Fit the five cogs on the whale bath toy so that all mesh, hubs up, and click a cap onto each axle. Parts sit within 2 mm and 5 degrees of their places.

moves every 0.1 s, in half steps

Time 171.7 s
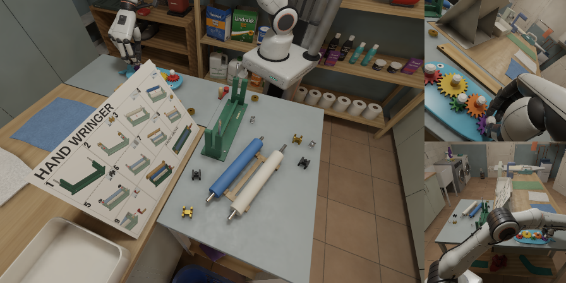C554 R411632464500600500471500404013t521547677i534581678m509582678r485561579l469560572e515540499

Rt500499500i499502500m500502500
Rt500499500i499502500m500502500
R503498500t500499500i500502500m500503500
Rt500495499i500507500m500506500r500499502l500499502
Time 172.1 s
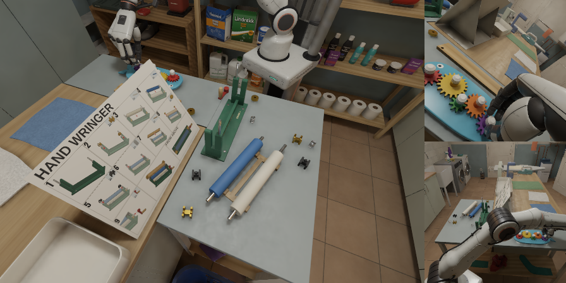C554 R411632464499600500471500404018t521545677i534584678m509585678r485561579l469560572e515540499

Rt500494499i500507500m500506500r500498506l500499504
Rt500496499m500505500r500498505l501498506
R504498501t501500500r500498509l502497508
Rr500500506l501498505
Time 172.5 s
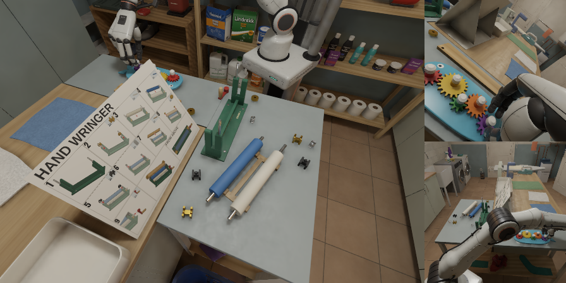C554 R411632464499600500471500404028t521541676i534591678m509591678r486558588l469557580e515540499

Rr500500505l500500504
Rt500501500r500500503l500500502
Rr500500503l501500502
R501490501t500494500i500506500m500506500
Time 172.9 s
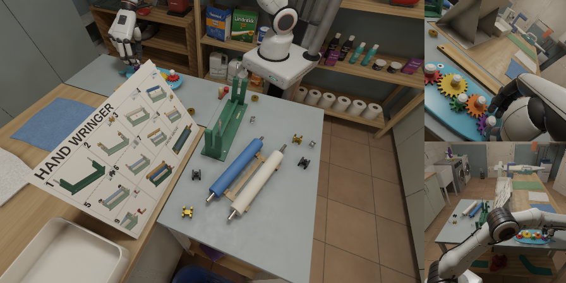C554 R411632464500600500471500404027t521542676i534591678m509591678r486558592l469556583e516540499

R501478501r500499502l501499501
R504460501l501499501
R506446500i500502500m500502500
R510432501l500500501
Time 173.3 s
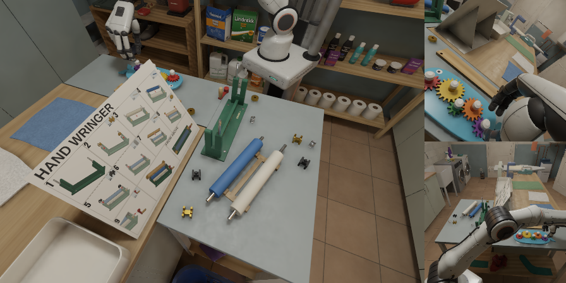C554 R411623464499600500471499404039t521536676i534597678m509597678r486557594l470555584e517538499

R517420503
R523416505
R525426505
R525444505
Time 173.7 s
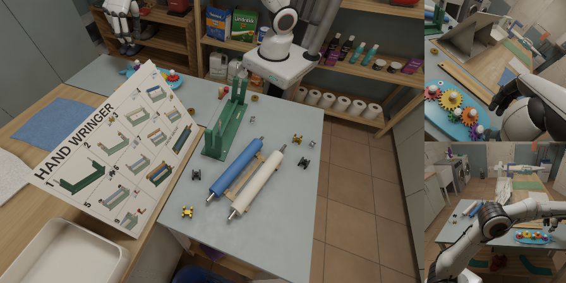C554 R415606466499600500471499404040t521536676i534597678m509597678r486557594l469556585e523532500

R524458504
R517474503
R510488501
hold
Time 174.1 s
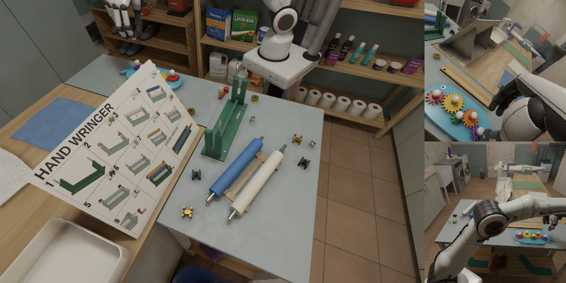C554 R418602466499600500471499404040t521536676i534597678m509597678r486557594l469556585e527529500

R503498500
hold
hold
hold
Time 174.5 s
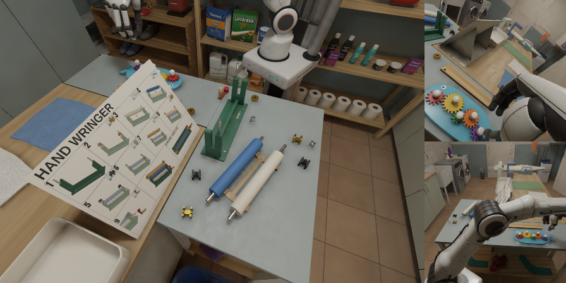C554 R418602466499600500471500404040t521536676i534597678m509597678r486557594l469556585e526529500

hold
hold
hold
hold
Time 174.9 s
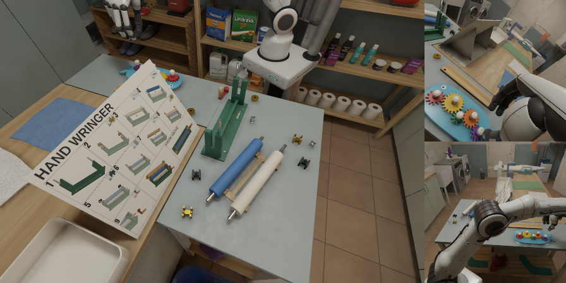C554 R418602466499600500471500404040t521536676i534597678m509597678r486557594l469556585e526529500

done
